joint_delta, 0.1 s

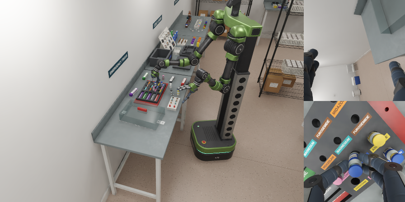R joints -6 27 69 14 -59 158, 693 -135 78, 0 0 -100, -91 -42 0, 15, tips 0 -17 145, 12 14 146, -12 15 147. L joints 25 0 135 -1 -104 -2, 528 431 317, 86 40 -33, -31 -11 -94, 126, tips 0 75 145, 12 -74 147, -12 -74 147. Torso joints 736. Base. Camera 853 1838 1364, -5 -79 -61, -100 7 -2

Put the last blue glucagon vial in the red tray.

R501503493502499499485t500508497i500494498m500494498
